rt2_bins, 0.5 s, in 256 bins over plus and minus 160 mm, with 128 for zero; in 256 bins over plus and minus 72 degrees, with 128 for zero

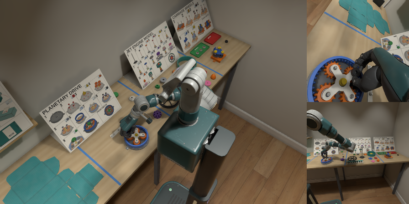R 397 -37 58, -1 -1 -100, 37 93 -1, 16, tips 13 32 123, 24 64 125, 6 62 124, -10 40 59, -21 40 53. Base. Camera -150 525 1351, 34 -51 -79, -83 -56 0

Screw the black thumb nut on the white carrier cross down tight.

0 127 128 128 128 128 44 248 123 119 130 130 135 130 128 131 129 128 128 128 128 128 128 128 128 128
